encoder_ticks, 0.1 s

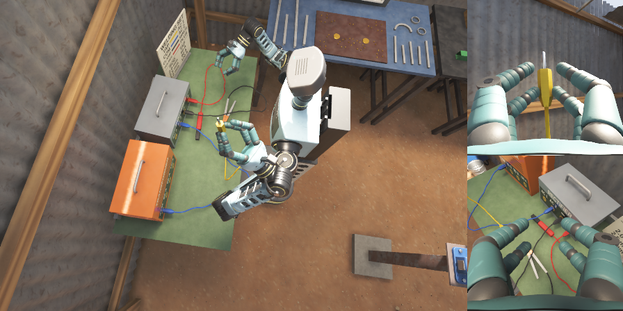R joints 10 39 25 144 86 -97 85, 387 -205 1156, 51 61 -60, 77 -64 0, 40, tips 19 -28 131, 19 28 131, -19 28 131, -19 -28 131. L joints 76 42 21 132 65 -81 116, 303 287 1588, 76 -38 52, -44 -90 0, 27, tips 19 21 131, 19 -21 131, -19 -14 129, -19 17 131. Torso joints 738. Base. Camera 278 550 2204, 0 -31 -95, -99 -14 5
2164,2495,2331,3683,3030,943,3010,40,19,-28,131,19,28,131,-19,28,131,-19,-28,131,2917,2520,2291,3551,2786,1121,3372,27,19,21,131,19,-21,131,-19,-14,129,-19,17,131,738,0,0,2048

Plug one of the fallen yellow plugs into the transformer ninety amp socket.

2163,2495,2332,3683,3030,943,3009,40,19,-28,131,19,28,131,-19,28,131,-19,-28,131,2837,2524,2432,3512,2881,1059,3261,27,19,21,131,19,-21,131,-19,8,118,-19,-6,120,738,0,0,2048
